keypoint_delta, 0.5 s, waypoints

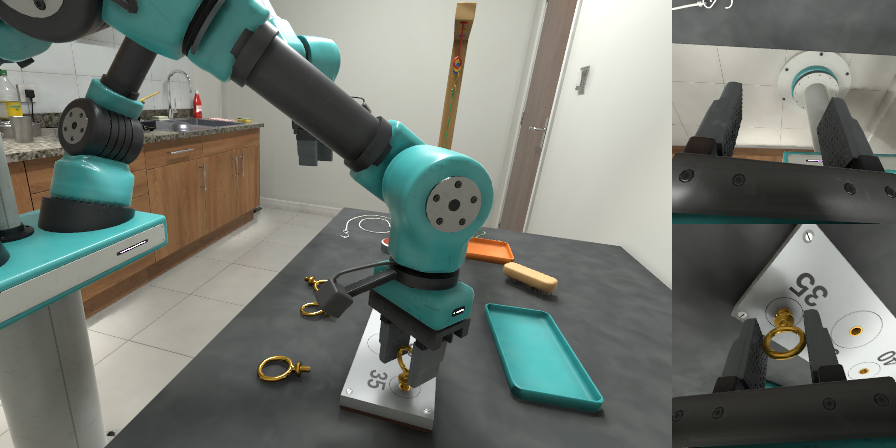R 98 272 347, -1 100 -1, -58 0 81, 34. L -33 131 799, 7 100 -3, -40 0 -92, 65. Camera 331, 2 33 95, 100 -6 0

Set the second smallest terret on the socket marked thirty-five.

R500498499506501492495499511 L500500500
